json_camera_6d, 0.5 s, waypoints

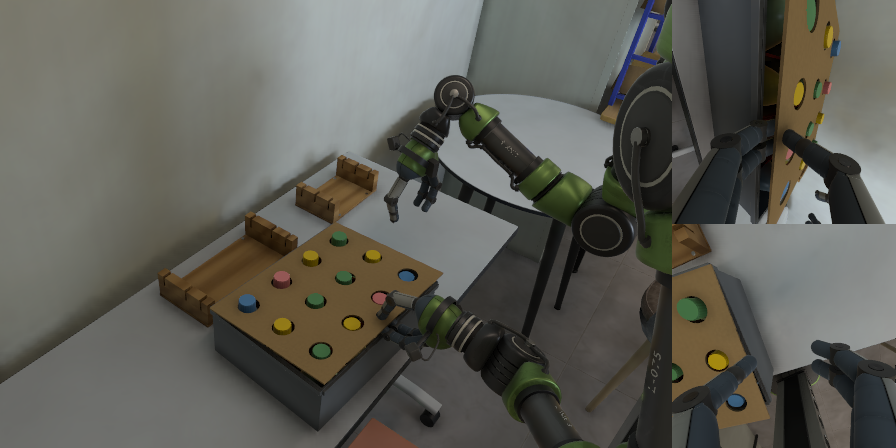R 145 -30 1215, -8 79 61, 77 -35 54, 59, tips 0 -38 145, 12 37 146, -12 37 146. L 84 160 1036, -67 6 74, -37 -89 -26, 0, tips 0 6 143, 12 -8 146, -12 -8 147. Base. Camera 898, 8 -78 -62
{"right": {"position": [0.145, -0.030, 1.215], "rotation": [-0.637, -0.513, 0.576, 0.767, -0.346, 0.540], "gripper": 0.059, "thumb": [0.000, -0.038, 0.145], "index": [0.012, 0.037, 0.146], "middle": [-0.012, 0.037, 0.146]}, "left": {"position": [0.084, 0.160, 1.036], "rotation": [-0.645, 0.444, -0.622, -0.368, -0.894, -0.257], "gripper": 0.000, "thumb": [0.000, 0.006, 0.143], "index": [0.012, -0.008, 0.146], "middle": [-0.012, -0.008, 0.147]}, "base": [0.000, 0.000, 0.000]}

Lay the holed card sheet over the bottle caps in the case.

{"right": {"position": [0.145, -0.030, 1.215], "rotation": [-0.637, -0.512, 0.576, 0.767, -0.346, 0.541], "gripper": 0.059, "thumb": [0.000, -0.039, 0.145], "index": [0.012, 0.038, 0.146], "middle": [-0.012, 0.038, 0.146]}, "left": {"position": [0.081, 0.157, 1.039], "rotation": [-0.643, 0.445, -0.623, -0.462, -0.874, -0.148], "gripper": 0.000, "thumb": [0.000, 0.008, 0.144], "index": [0.012, -0.009, 0.147], "middle": [-0.012, -0.009, 0.147]}, "base": [0.000, 0.000, 0.000]}
